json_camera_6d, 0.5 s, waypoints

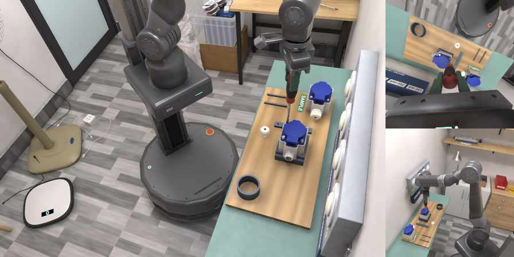R 271 -128 907, 15 63 76, -9 -76 64, 31. Base. Camera 1750, -15 -63 -77
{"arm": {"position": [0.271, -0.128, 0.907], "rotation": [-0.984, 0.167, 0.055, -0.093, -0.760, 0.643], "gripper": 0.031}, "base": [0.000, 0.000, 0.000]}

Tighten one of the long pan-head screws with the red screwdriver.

{"arm": {"position": [0.271, -0.130, 0.905], "rotation": [-0.738, 0.583, -0.340, -0.660, -0.518, 0.544], "gripper": 0.000}, "base": [0.000, 0.000, 0.000]}
